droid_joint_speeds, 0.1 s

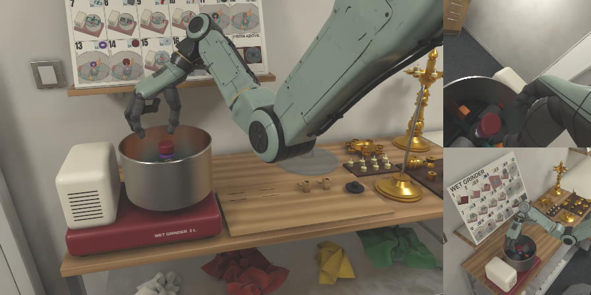R joints 33 33 88 43 -106 -66, 641 -199 255, 9 2 -100, 65 76 8, 53, tips 20 21 149, 31 94 150, 8 93 150, -13 48 80. Torso joints 789. Base. Camera 115 381 562, 45 -78 -43, -87 -49 -3

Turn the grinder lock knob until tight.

[-0.02, -0.08, 0.07, -0.04, -0.38, -0.06, 0.58, 0.000, 0.032, 0.000, 0.001, -0.037, 0.000, 0.000, -0.014, 0.000, 0.000, 0.000, 0.000, 0.000, 0.000, 0.000, 0.00]
